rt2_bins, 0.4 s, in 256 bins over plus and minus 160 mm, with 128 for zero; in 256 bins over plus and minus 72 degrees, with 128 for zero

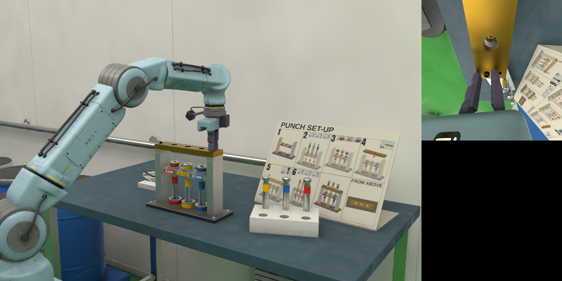R 658 -104 226, 0 0 -100, 98 20 0, 19. Base. Camera -463 -901 497, 80 58 -18, 59 -81 0

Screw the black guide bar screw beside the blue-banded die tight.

0 124 132 128 127 128 210 189 128 128 128
